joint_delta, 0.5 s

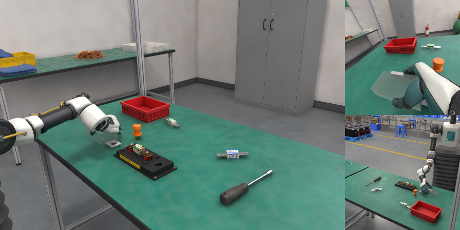R joints 13 1 80 38 -45 17, 558 -121 44, 19 72 -67, 97 -26 -1, 71, tips 15 6 125, 21 94 128, 4 89 125, -13 91 122, -28 103 103. Torso joints 442. Base. Camera -220 -971 513, 79 51 -35, 53 -85 -4

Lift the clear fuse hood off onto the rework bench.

R504500479509514487485t498520498i500496501m501491499r500501500l501498501
